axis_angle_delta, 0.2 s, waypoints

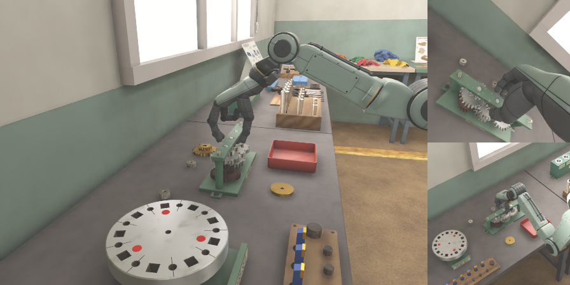R 635 24 109, 0 0 -100, 100 3 0, 43, tips 19 25 149, 31 87 150, 8 87 150, -14 49 79. Base. Camera 417 767 395, 32 -87 -37, -94 -34 -1

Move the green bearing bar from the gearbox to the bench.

position: 0.1 0.0 -0.3; rotation: -0.86 -0.46 -0.23 0.1; gripper: 4.3; thumb: 0.0 0.0 0.0; index: 0.0 0.0 0.0; middle: 0.0 0.1 0.0; ring: 0.0 0.0 0.0
base: 0.0 0.0 0.0
